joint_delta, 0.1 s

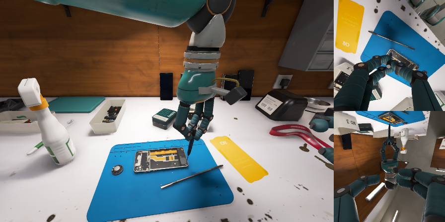R joints -15 49 3 120 -40 44 -5, 338 -223 932, 50 87 0, -87 50 -1, 33, tips 0 -26 130, 12 25 131, -12 24 131. L joints 95 22 -82 85 -95 81 -150, 429 -62 862, 0 1 -100, -60 80 0, 0, tips 0 9 145, 12 -7 147, -12 4 143. Torso joints 470. Base. Head -1 29. Camera 198 -1 1048, 88 -1 -48, -1 -100 0

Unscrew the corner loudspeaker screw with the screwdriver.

R500500500500500500500501t500500500i500500500m500500500 L496503502506492501658500t500488494i500518491m500502499 B500500500 E500499
